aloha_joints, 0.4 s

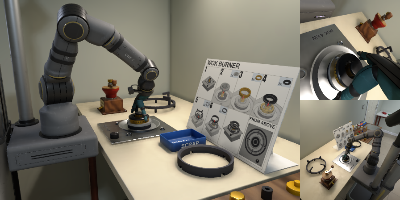R joints 80 33 75 124 -5 49 -96, 375 0 917, 5 -15 -99, -2 99 -15, 81, tips 13 -10 103, 23 121 82, 4 124 90. Torso joints 542. Base. Camera 31 -932 1222, 37 90 -23, 92 -38 -1
[1.400, 0.584, 1.317, 2.158, -0.090, 0.850, -1.669, 1.00, 0.013, -0.010, 0.103, 0.023, 0.121, 0.082, 0.004, 0.124, 0.090, 0.542, 0.000, 0.000, 0.000]

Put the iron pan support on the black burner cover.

[1.481, 0.503, 1.492, 2.110, 0.052, 0.868, -1.567, 1.00, 0.013, -0.010, 0.103, 0.023, 0.120, 0.082, 0.004, 0.129, 0.085, 0.542, 0.000, 0.000, -0.001]
